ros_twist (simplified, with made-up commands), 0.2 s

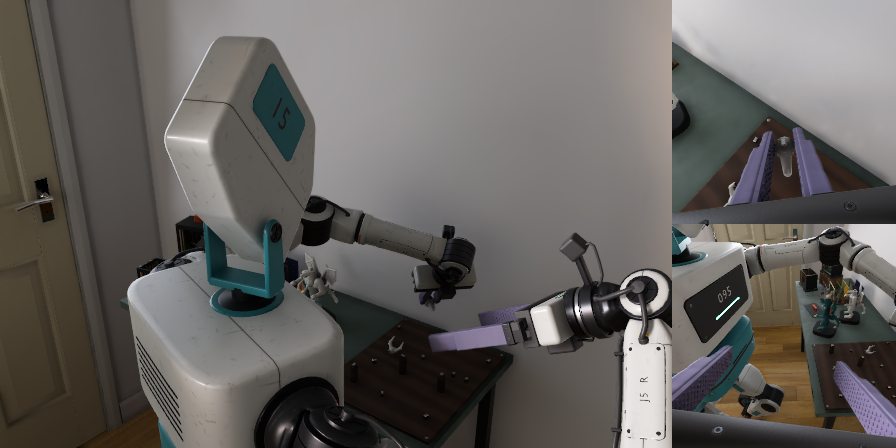R 335 -161 1072, -28 83 -48, 96 22 -18, 128. L 647 237 849, 32 61 -73, 89 -46 0, 24. Camera -231 -671 1533, 52 77 -37, 83 -56 -1

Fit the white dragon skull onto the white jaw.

right_twist: {linear: {x: 0.000, y: 0.000, z: 0.000}, angular: {x: 0.00, y: 0.00, z: 0.00}}
right_gripper: {position: 0.128}
left_twist: {linear: {x: -0.070, y: 0.089, z: 0.198}, angular: {x: 0.02, y: 0.02, z: -0.42}}
left_gripper: {position: 0.000}
